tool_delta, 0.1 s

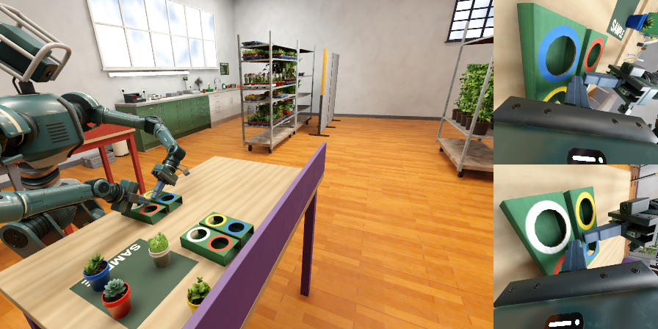R -413 449 804, 35 63 70, 28 -78 56, 0. L -393 449 845, -33 64 -69, -29 -77 -57, 0. Base. Camera 501, -2 36 93, 100 4 0

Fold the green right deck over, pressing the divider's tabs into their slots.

R499502498501500500500 L499496506500499500500 B500500500
